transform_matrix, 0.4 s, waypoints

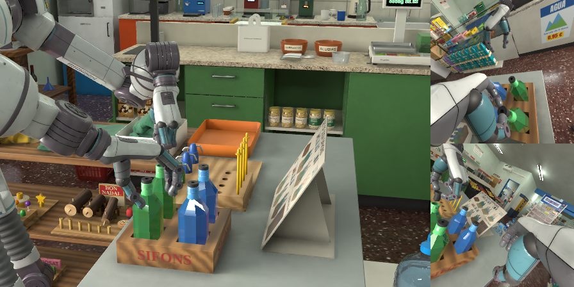R 481 -445 256, 30 10 -95, 89 32 32, 49, tips 22 23 153, 30 93 154, 6 93 154. L 488 -133 246, -8 15 -99, -29 94 16, 9, tips 24 -36 134, 27 -76 136, 9 -56 79. Camera 538 -1571 743, 6 95 -32, 100 -6 1
right matrix: -0.334 0.893 0.302 0.481 0.943 0.318 0.104 -0.445 -0.003 0.319 -0.948 0.256; gripper: 0.049; thumb: 0.022 0.023 0.153; index: 0.030 0.093 0.154; middle: 0.006 0.093 0.154
left matrix: -0.952 -0.294 -0.084 0.488 -0.304 0.942 0.146 -0.133 0.036 0.164 -0.986 0.246; gripper: 0.009; thumb: 0.024 -0.036 0.134; index: 0.027 -0.076 0.136; middle: 0.009 -0.056 0.079

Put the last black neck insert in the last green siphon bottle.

right matrix: -0.334 0.893 0.301 0.480 0.942 0.318 0.104 -0.446 -0.002 0.319 -0.948 0.256; gripper: 0.050
left matrix: -0.953 -0.298 -0.062 0.489 -0.304 0.936 0.177 -0.134 0.005 0.187 -0.982 0.237; gripper: 0.000; thumb: 0.024 -0.043 0.131; index: 0.028 -0.070 0.133; middle: 0.009 -0.055 0.079
